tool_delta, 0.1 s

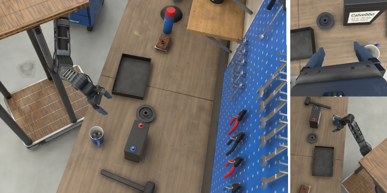R -131 1384 694, 55 83 -13, -17 -5 -98, 94. Camera 1564, 5 88 48, 100 -6 0

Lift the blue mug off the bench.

R467546497495505508500
